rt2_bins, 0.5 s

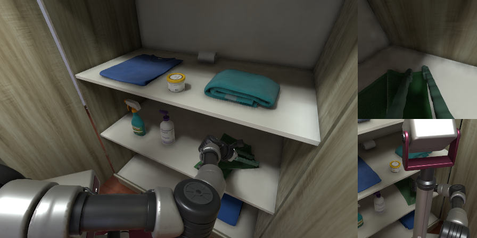R 805 183 37, 84 -7 -53, -8 -100 1, 26. Camera 356 -238 693, 19 77 -61, 96 -26 -4

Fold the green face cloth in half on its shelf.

0 128 128 118 128 128 128 186
